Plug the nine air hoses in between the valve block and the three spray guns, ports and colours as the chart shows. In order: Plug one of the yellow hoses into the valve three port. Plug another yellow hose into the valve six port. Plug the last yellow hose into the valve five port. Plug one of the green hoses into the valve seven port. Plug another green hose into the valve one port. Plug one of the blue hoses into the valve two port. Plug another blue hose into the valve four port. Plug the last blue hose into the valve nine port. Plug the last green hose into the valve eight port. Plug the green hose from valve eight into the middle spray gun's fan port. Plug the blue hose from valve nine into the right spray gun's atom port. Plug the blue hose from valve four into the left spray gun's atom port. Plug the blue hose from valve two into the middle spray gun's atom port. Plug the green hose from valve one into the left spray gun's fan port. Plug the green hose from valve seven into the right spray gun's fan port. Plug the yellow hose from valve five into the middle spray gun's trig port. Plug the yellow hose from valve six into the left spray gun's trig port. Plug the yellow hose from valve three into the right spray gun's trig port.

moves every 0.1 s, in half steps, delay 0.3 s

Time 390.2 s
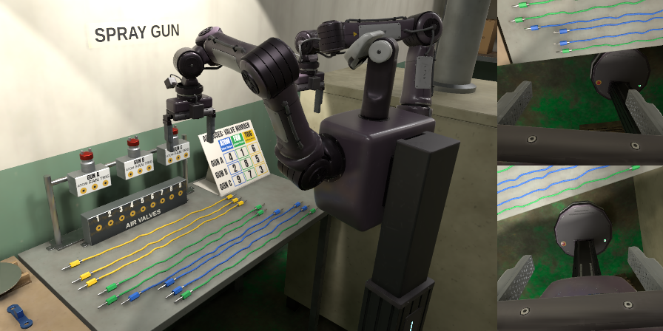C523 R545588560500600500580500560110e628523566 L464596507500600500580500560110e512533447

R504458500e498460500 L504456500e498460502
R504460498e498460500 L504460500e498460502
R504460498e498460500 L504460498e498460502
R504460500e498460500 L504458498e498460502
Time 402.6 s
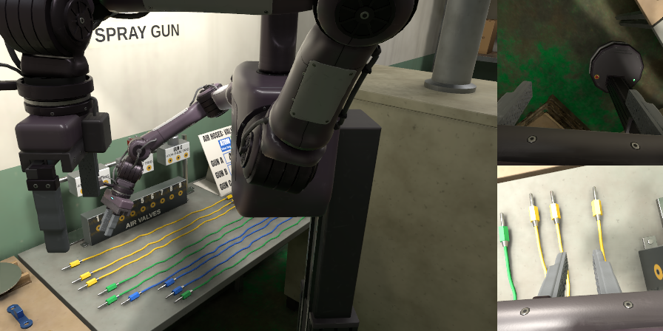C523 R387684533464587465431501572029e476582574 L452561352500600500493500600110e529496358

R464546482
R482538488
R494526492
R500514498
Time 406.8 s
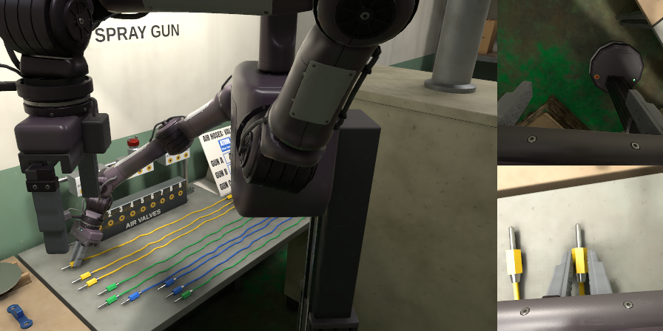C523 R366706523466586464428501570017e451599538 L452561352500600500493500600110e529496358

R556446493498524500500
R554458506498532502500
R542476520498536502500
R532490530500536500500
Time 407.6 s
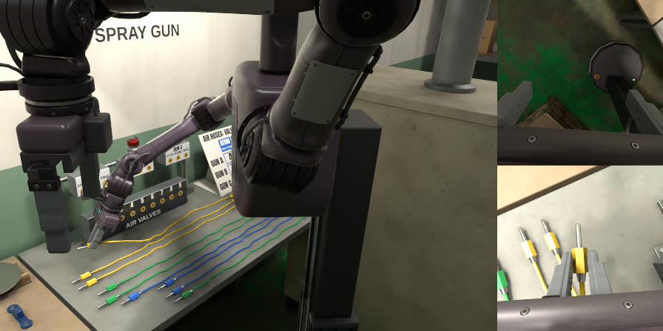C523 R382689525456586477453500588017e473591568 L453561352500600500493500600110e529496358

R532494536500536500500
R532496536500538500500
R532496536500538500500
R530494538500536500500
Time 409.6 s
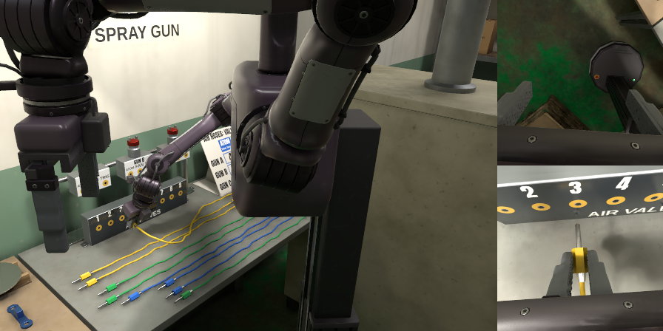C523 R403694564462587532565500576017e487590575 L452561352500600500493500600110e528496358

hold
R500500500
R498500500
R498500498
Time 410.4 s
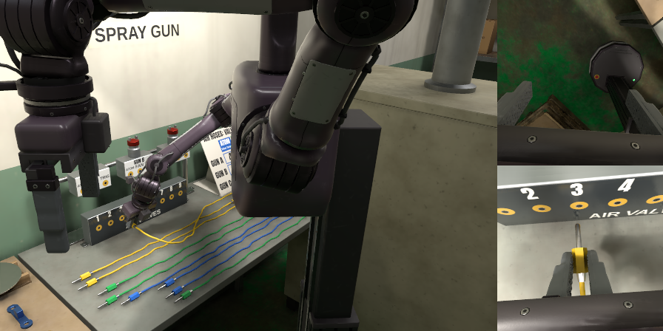C523 R402694564461586532564500577017e486590575 L452561352500600500493500600110e528496358

R500498504
R496498508
R494496512500502500500
R494498512
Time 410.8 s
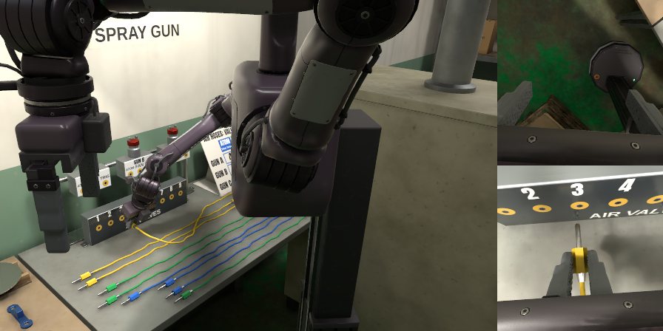C523 R402694564461586532564500577017e486590575 L452561352500600500493500600110e529496358

R492498510
R492498510
R492498510
R492498508
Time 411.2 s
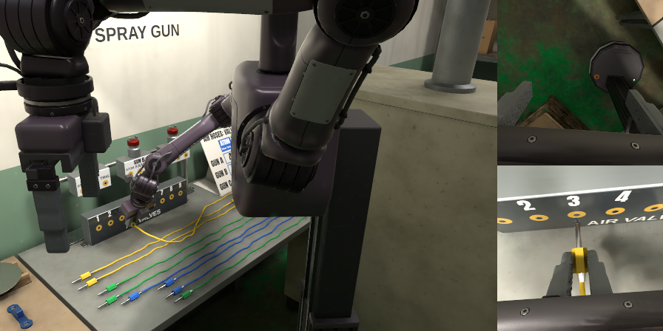C523 R401694567462586532565500576017e486590575 L452561352500600500493500600110e529496358

R492498506
R494498506
hold
R500496502
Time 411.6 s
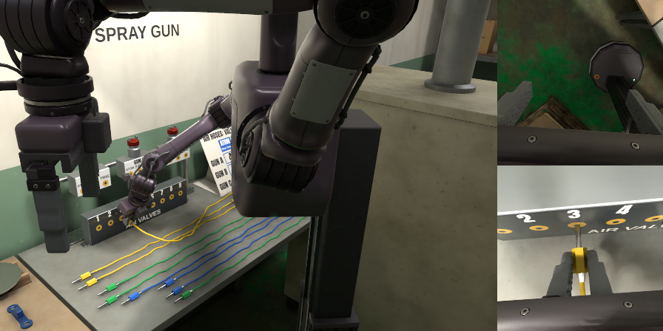C523 R398694569462587532565500576017e485591574 L452561352500600500493500600110e529496358

hold
hold
R492498508e486500496
R484498514
R482498518
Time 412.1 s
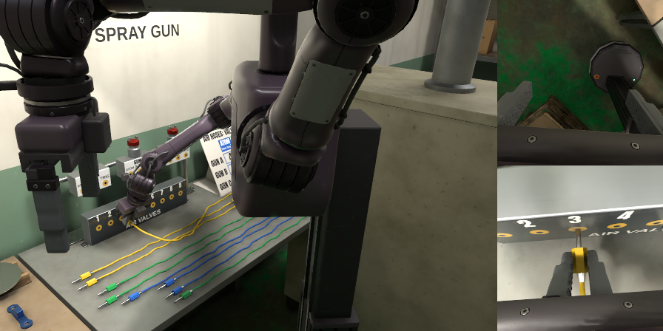C523 R398694569462587532565500576017e484591574 L452561352500600500493500600110e529496358

R476498520500502500500
R476498522
R470498526
R468498530
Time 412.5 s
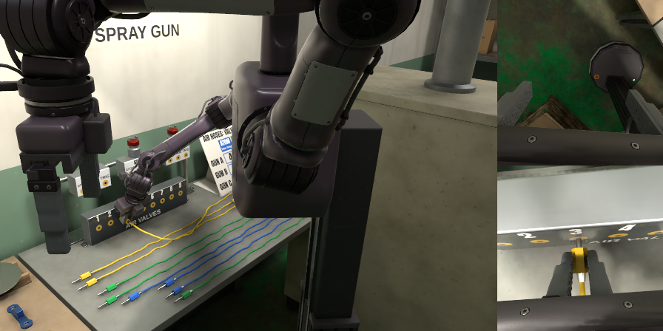C523 R395694571462587532565500576017e482591573 L453561352500600500493500600110e528496358

R470498528
R480498520
R482498518
R486498514
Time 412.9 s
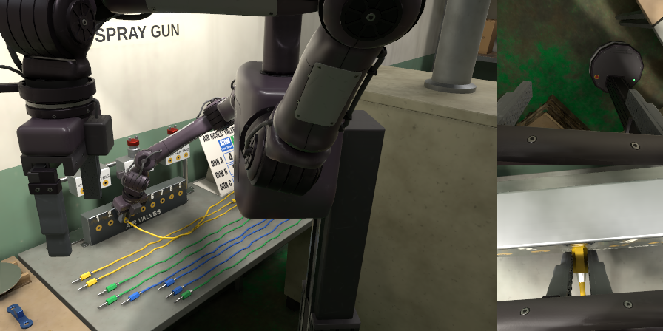C523 R393695573464588531565499576017e480593571 L453561351500600500493500600110e528496358

R494498508
R500498502
R506498496
R508496496
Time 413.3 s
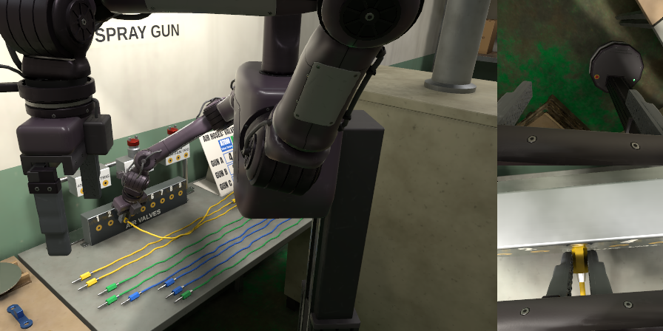C523 R393695573464588532565499576017e480593571 L453561352500600500493500600110e528496358

hold
hold
hold
R504496498
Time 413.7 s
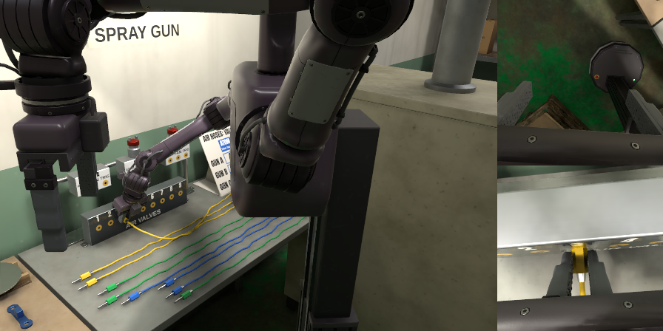C523 R393695573462587532565500576017e482592573 L452561353500600500493500600110e528496358

hold
hold
hold
R502498498
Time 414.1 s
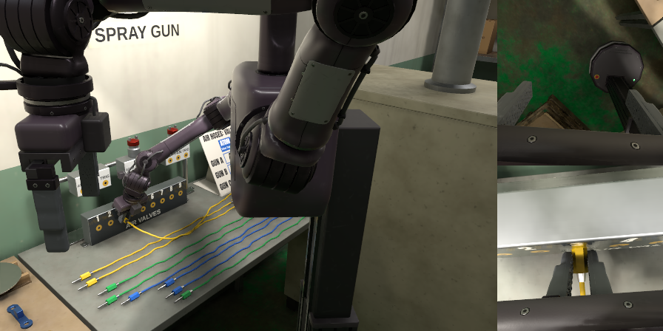C523 R393695573462587532565500576017e482592573 L452561353500600500493500600110e529496358

hold
hold
hold
R504498498500500500512
hold
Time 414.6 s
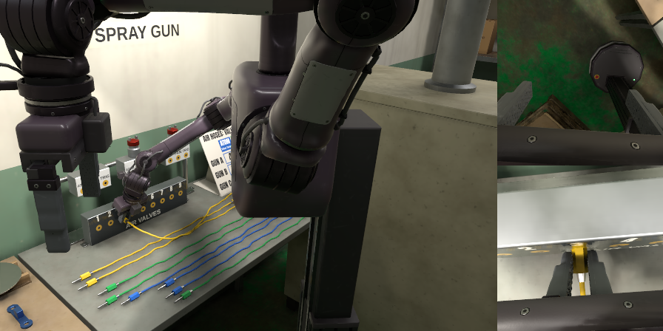C523 R393695573462587532565500576017e482592572 L452561352500600500493500600110e529496358

hold
hold
R502496500
R508490494
R518480486
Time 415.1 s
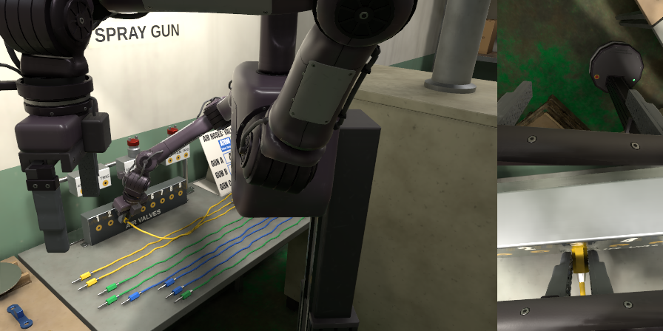C523 R393695573463587532565500576025e482592572 L452561352500600500493500600110e529496358

R530466476
R538452466500496502500
R532456458502486500500
R516470452500476500500
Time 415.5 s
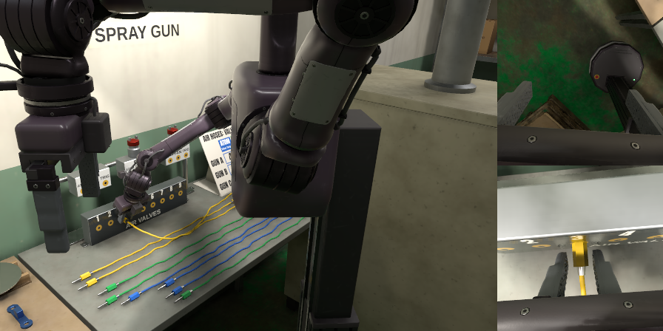C523 R395693572463587532565500576029e483591574 L452561352500600500493500600110e529496358

R500486452500468500500
R490496456500464500500
R486500458500464500500
R488502460500464500500
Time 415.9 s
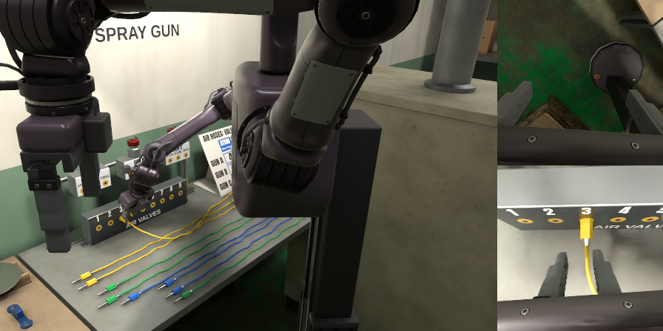C523 R401684563459587529557500582029e487585578 L453561352500600500493500600110e529496358

R490502460500464500500
R488500460500464500500
R488500460500464500500
R488502460500464500500
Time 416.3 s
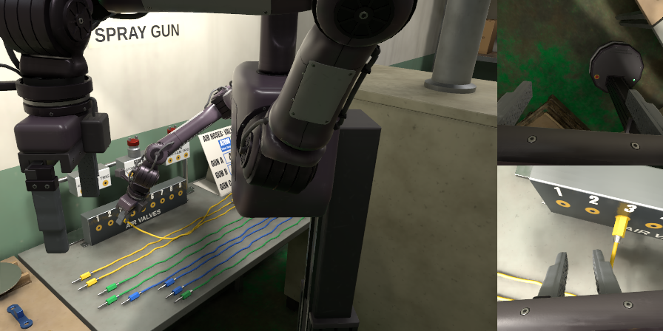C523 R398684554453587517533500594029e487584578 L452561352500600500493500600110e528496358

R490502460498464500500
R490502460498466500500
R490502460500466502500
R490500460500464502500
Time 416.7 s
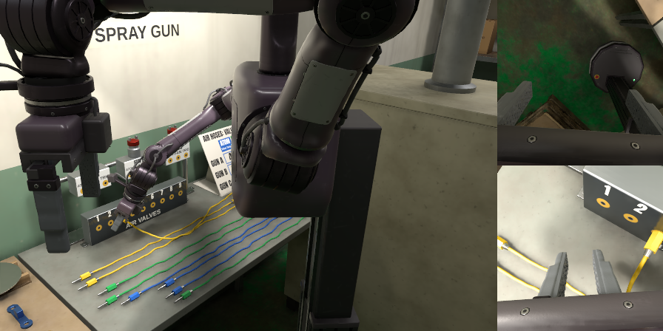C523 R395685545450587504506499600029e486585577 L452561352500600500493500600110e529496358

R492500460500464500500e478504490
R492502460500464500500
R490502460500464500500
R492502462500464500500
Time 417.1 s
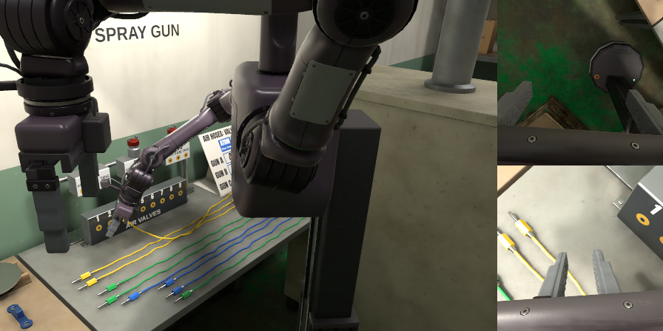C523 R392686537451586491483500598029e484587576 L452561352500600500493500600110e528496358

R492500460500466500500
R492500460500466500500
R492502460500464500500
R490506460500464500500
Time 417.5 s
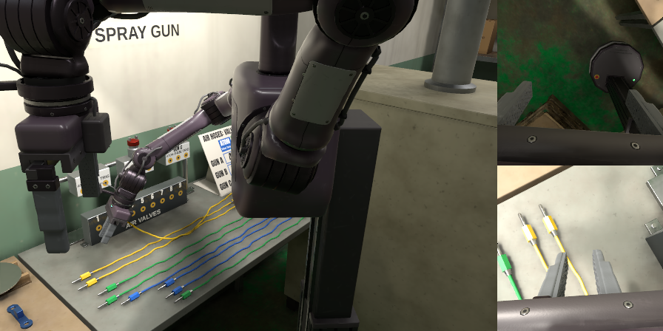C523 R389687527456587477453500588029e479588573 L452561352500600500493500600110e529496358

R490522464500470500500
R488542466500480500500
R488546474500488500500
R492536484
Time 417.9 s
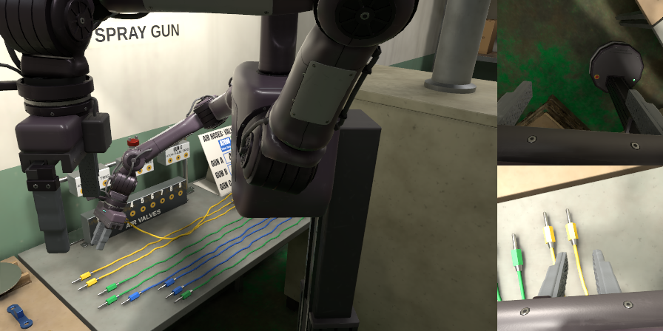C523 R387688519464587466431500572029e473591569 L452561352500600500493500600110e529496358

R496520494
hold
hold
hold
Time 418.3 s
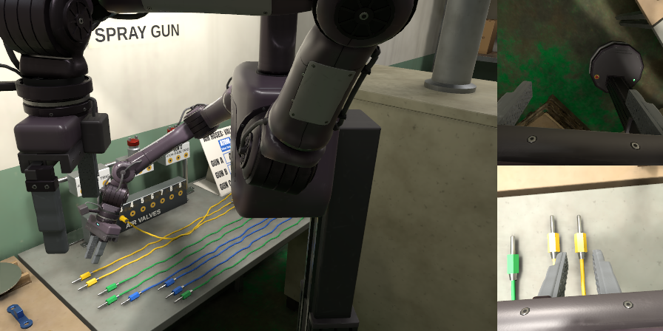C523 R384696513468587462424500565029e467596561 L452561352500600500493500600110e529496358

R502500498
R498510494
R492522490
R488530486
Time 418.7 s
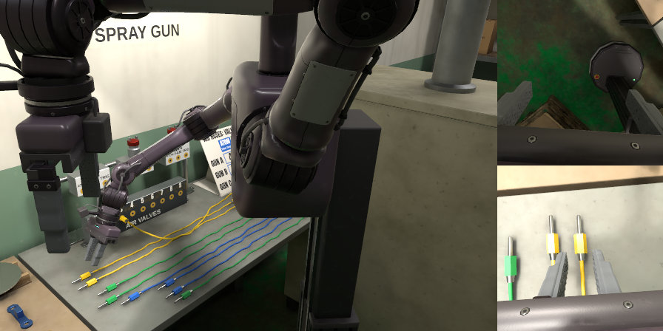C523 R384698513468587462424500565029e467597561 L452561352500600500493500600110e529496358

R488534482500502500500
R492530484
R494522490
R498510496
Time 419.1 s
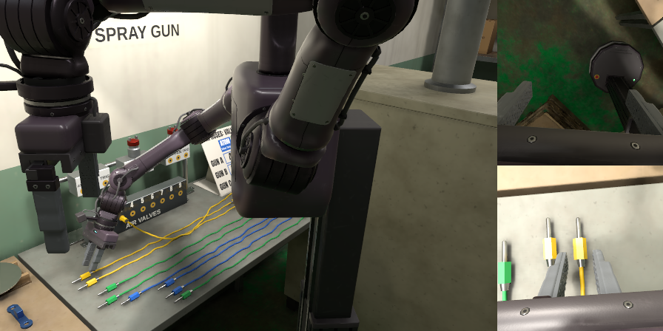C523 R382702511468587462424500565029e464600556 L452561352500600500493500600110e529496358

hold
hold
R502498500500500500472
hold
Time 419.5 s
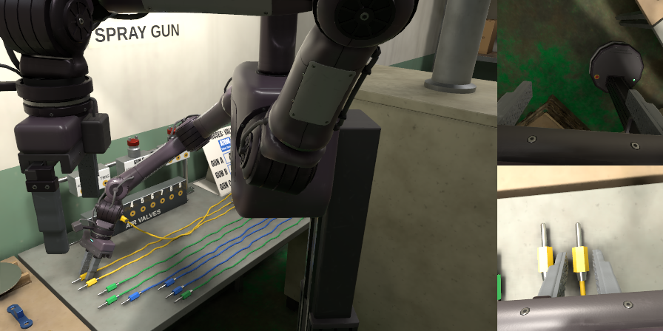C523 R380707508468587462424500565029e462603551 L452561352500600500493500600110e529496358

hold
hold
hold
R502498502
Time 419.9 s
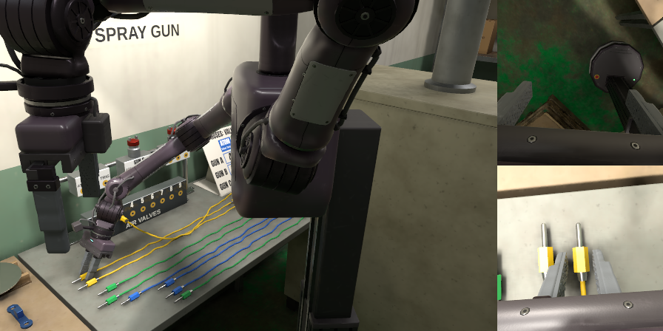C523 R380707508468587462424500565023e462603551 L452561352500600500493500600110e529496358

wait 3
R502480500
R504460502
R508438508500508500500e514470542
R516428518500516500500
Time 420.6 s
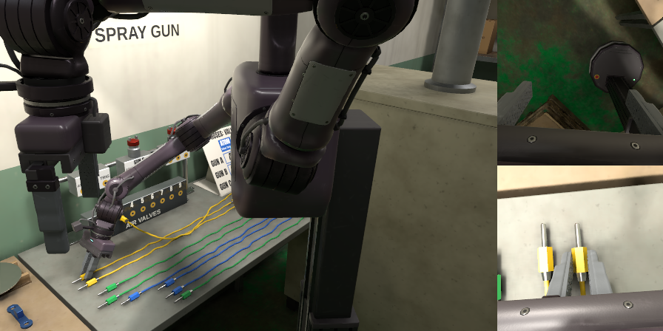C523 R380707508468587462424500565017e462603551 L452561352500600500493500600110e529496358

R528438538500526500500
R538460554500534500500
R541480562498538500500
R541490566498538500500
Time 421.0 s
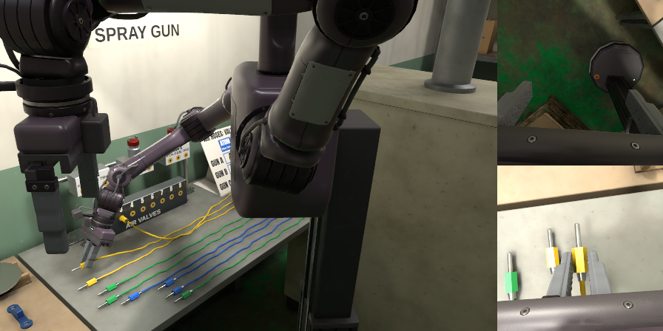C523 R381695510465587465429500570017e466597560 L452561352500600500493500600110e529496358

R541494568500538500500
R543496568500538500500
R545496566500538500500
R545494566500536500500
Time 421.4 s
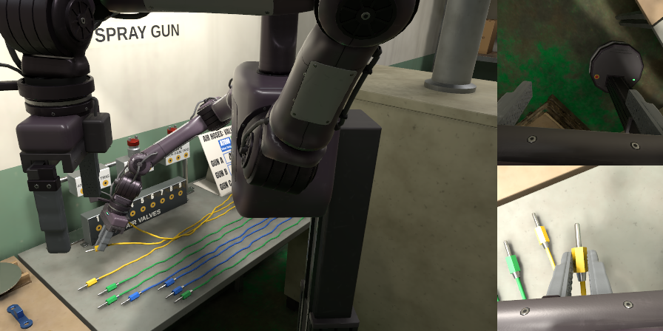C523 R390690523457587475450501587017e478591571 L452561352500600500493500600110e529496358

R543494568502536502500
R545496568502538500500
R547496566500538500500
R545494566500538500500
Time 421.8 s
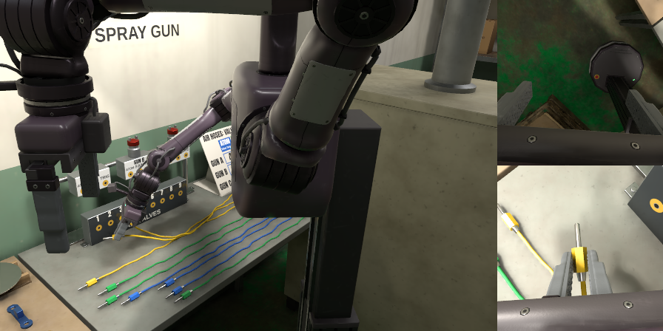C523 R398689536452587486474501597017e487585578 L452561352500600500493500600110e528496358

R545494568500538500500
R545494568500538500500
R547494566500536500500
R547494568502536500500
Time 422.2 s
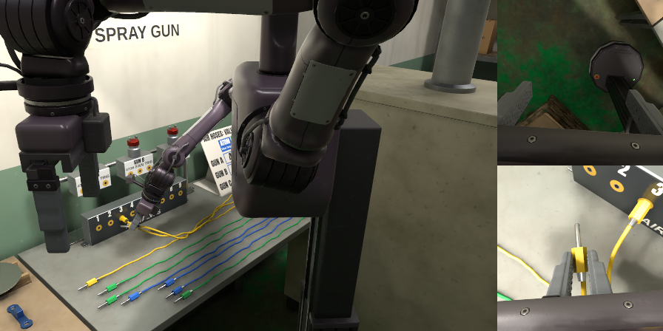C523 R407688551450587501503500600017e493578582 L452561352500600500493500600110e528496358

R549496568502538500500
R547496566500538500500
R545498566500538500500
R539502568500536500500
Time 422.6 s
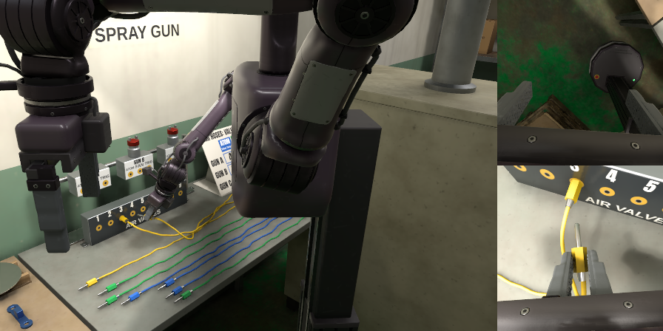C523 R418687568453587517534500594017e497570584 L452561352500600500493500600110e528496358

R517518562500526500500
R492534554500516500500
R480534538
R482524522
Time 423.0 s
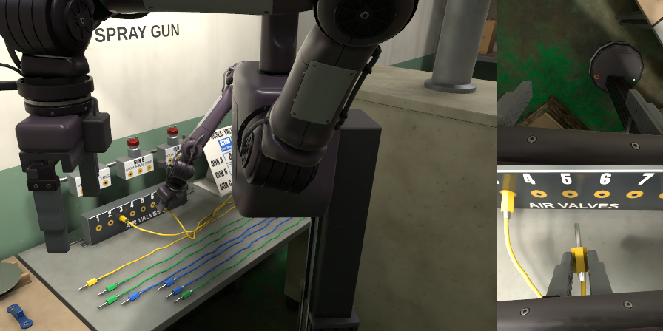C523 R428687583460587530560500580017e498566584 L452561352500600500493500600110e528496358

R490510508
hold
hold
R504498498
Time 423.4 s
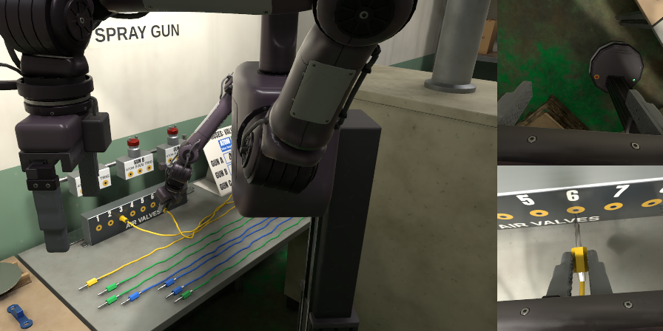C523 R425693591462587532565500576017e497573583 L452561353500600500493500600110e528496358

hold
hold
R498498502
R494498506
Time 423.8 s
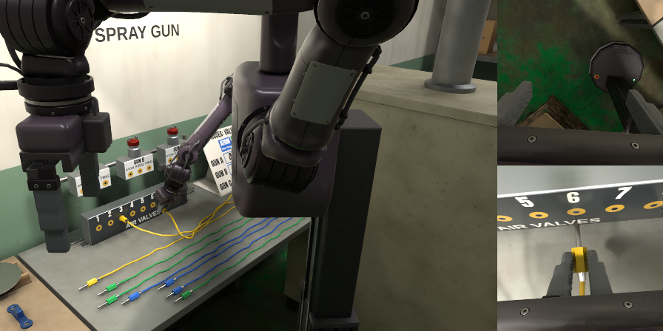C523 R424694592462587532565500576017e497573583 L452561352500600500493500600110e528496358

R492496506502500500500
R494496506
R494498508
R492498508
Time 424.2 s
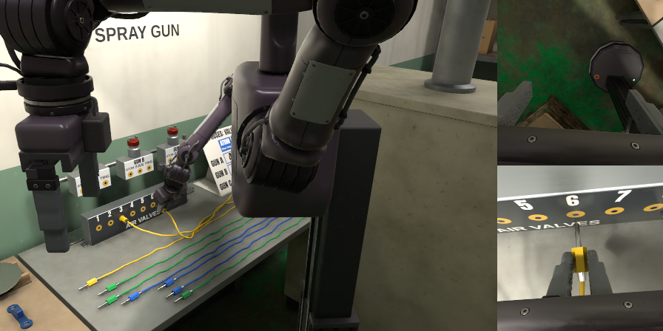C523 R423694593462587532565500576017e497574583 L452561353500600500493500600110e528496358

R488498508
R488498512
R488498512e486508496
R486498514
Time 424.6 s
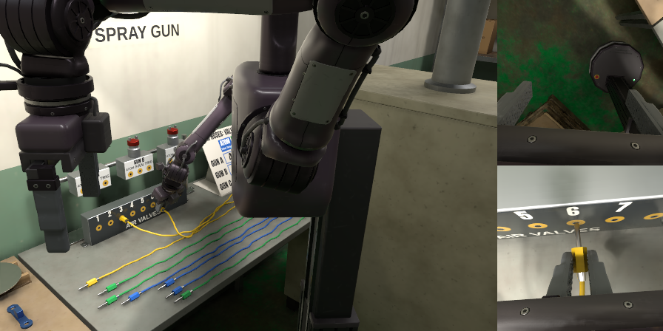C523 R422694594462586533565500576017e496575583 L452561352500600500493500600110e528496358

R480498518500502500500
R476498522
R476498524
R470498528
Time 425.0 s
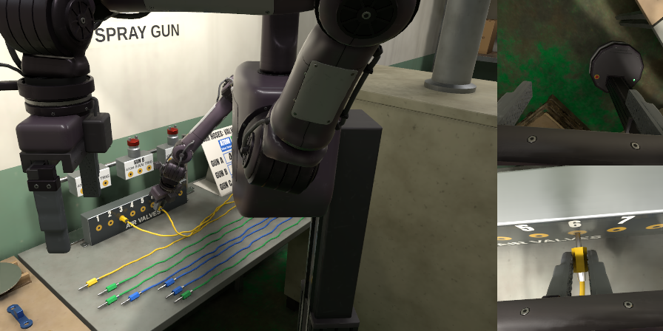C523 R419694597463587533565500576017e494576582 L453561352500600500493500600110e528496358

R470498530
R474498524
R478498522
hold
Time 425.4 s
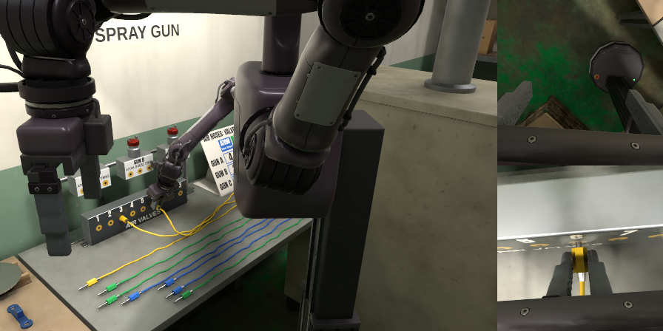C523 R417695598464588532565500576017e493578581 L453561351500600500493500600110e528496358

R488498514
R496498508
R502498502
R508498496
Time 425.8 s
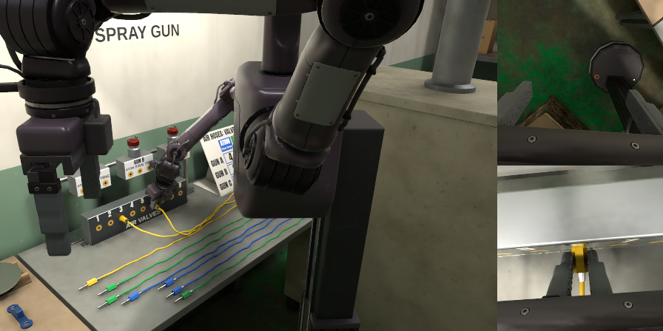C523 R416695599465588531565499576017e493579581 L453561351500600500493500600110e528496358

hold
hold
hold
hold
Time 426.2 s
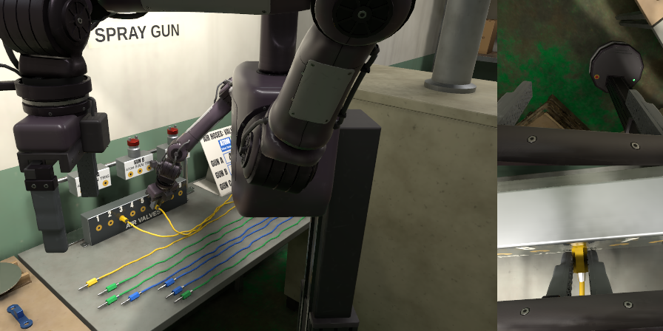C523 R416695599463587532566500576017e493577582 L452561353500600500493500600110e528496358

R502496498500500500500
hold
hold
hold
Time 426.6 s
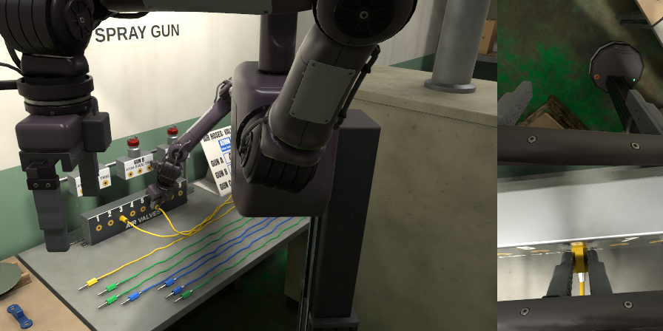C523 R416695599463587532566500576017e493577582 L452561353500600500493500600110e529496358

R502498498500500500500
hold
hold
hold
R502498498500500500512
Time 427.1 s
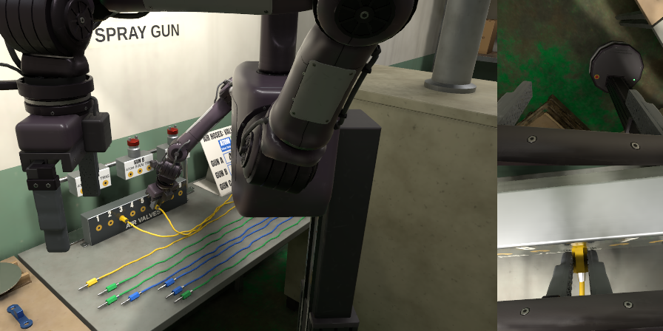C523 R416695599463587532566500576017e493577582 L452561353500600500493500600110e529496358

hold
hold
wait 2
R510490494502500502500
R522478486504500502500
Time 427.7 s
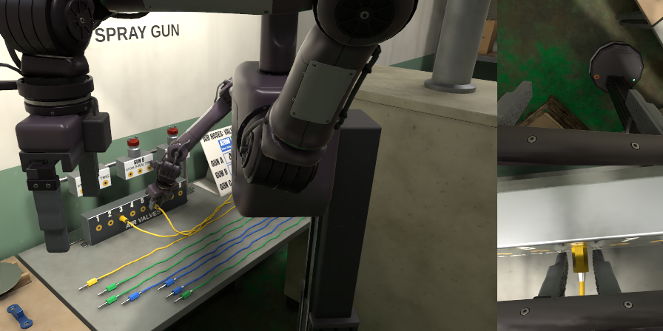C523 R416695599463588532566500576028e493577582 L452561353500600500493500600110e528496358

R530464474502498502500
R536452462
R526456446500488500500
R505470432500474500500
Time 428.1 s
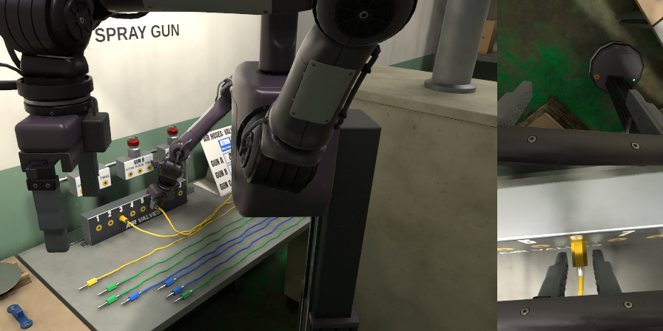C523 R418693598463587533566499576029e495575582 L452561353500600500493500600110e528496358

R487486428500466500500
R477498432500464500500
R473502432500464500500
R475502432500464500500
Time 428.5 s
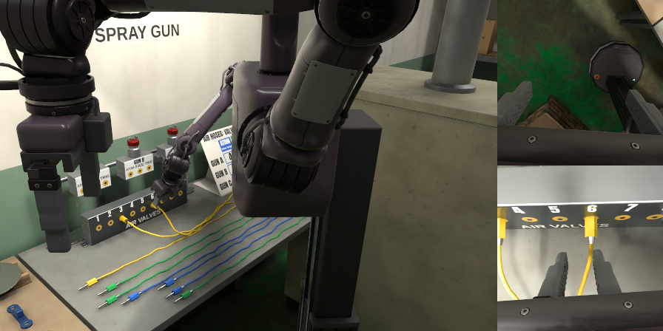C523 R422684586459587529557500582029e498565584 L453561352500600500493500600110e528496358

R475500432500464500500
R475500434500464500500
R477500432500464500500
R477502432500464500500
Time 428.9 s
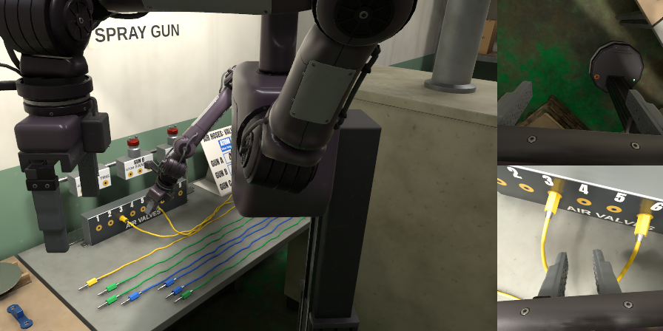C523 R417685573454587518536500593029e497568584 L452561352500600500493500600110e528496358

R477502432500464500500
R477502434500466502500
R477502434498466502500
R477500432498464500500
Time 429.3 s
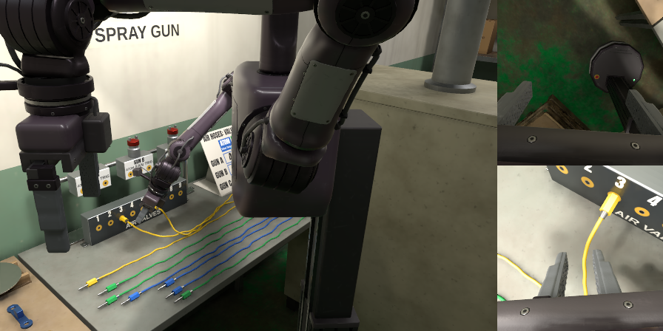C523 R411685557451587504506499600029e495573583 L452561352500600500493500600110e528496358

R477500432500464500500
R479502434500464500500
R479502434500464500500
R479500434500464500500e466526480
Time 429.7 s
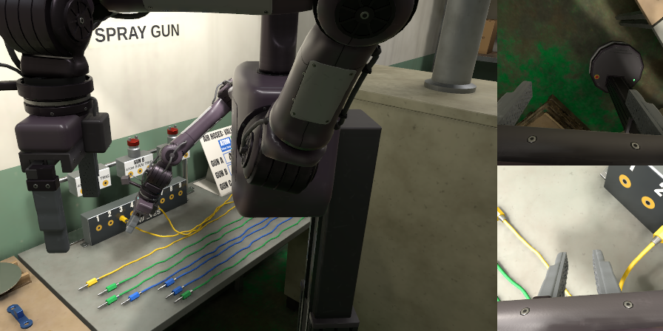C523 R406686544451586491483500598029e492579581 L452561352500600500493500600110e528496358

R479500434500464500500e462522478
R479502434500464500500
R481504434500464500500
R479508434500466500500
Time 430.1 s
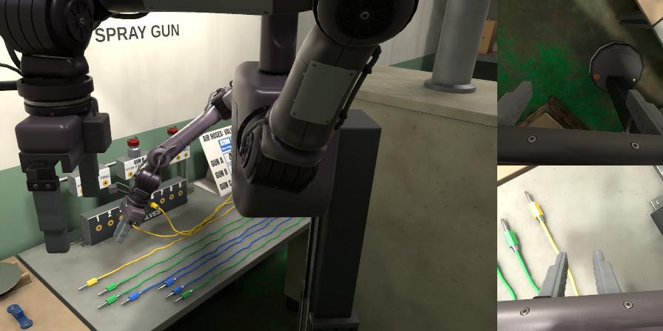C523 R400687528456587477453500588029e486585577 L452561352500600500493500600110e528496358

R479522440500472500500
R482540450500480500500
R486544466500488500500
R492534482
